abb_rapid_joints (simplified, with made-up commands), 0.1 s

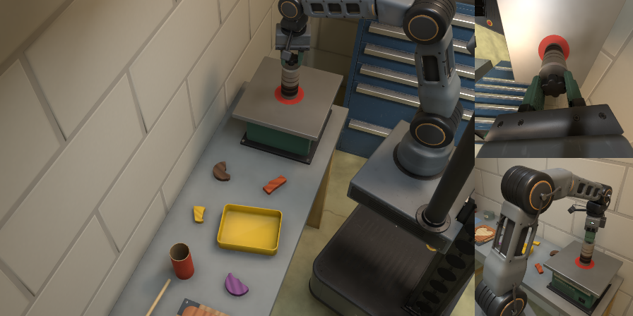R joints -9 12 96 0 72 64, 485 71 306, 0 0 -100, 82 58 0, 36. Torso joints 479. Camera -132 1010 1287, 41 -45 -79, -77 -64 -4
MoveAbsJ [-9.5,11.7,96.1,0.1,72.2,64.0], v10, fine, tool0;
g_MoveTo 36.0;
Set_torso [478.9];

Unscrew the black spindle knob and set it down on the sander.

MoveAbsJ [-9.5,11.8,96.1,0.1,72.2,37.6], v10, fine, tool0;
g_MoveTo 0.0;
